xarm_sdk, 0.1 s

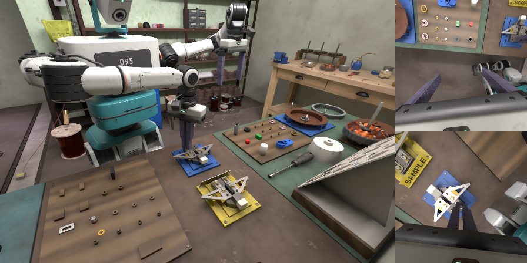R 394 77 40, 0 0 -100, -93 -36 0, 10. L 315 400 219, 0 0 -100, 0 -100 0, 128. Base. Camera 832 -282 444, -62 59 -52, 68 74 2
right.set_servo_cartesian([393.8, 77.1, 40.3, 180.0, -0.2, -69.2])
right.set_gripper_position(64)
left.set_servo_cartesian([315.4, 400.5, 218.8, -180.0, 0.0, 0.0])
left.set_gripper_position(850)
base.move(0.0, 0.0, 0.0)

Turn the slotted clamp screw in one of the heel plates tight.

right.set_servo_cartesian([394.4, 77.9, 40.3, 180.3, 0.1, -96.7])
right.set_gripper_position(0)
left.set_servo_cartesian([315.4, 400.7, 218.7, -180.0, 0.0, 0.0])
base.move(-0.1, 0.0, 0.0)
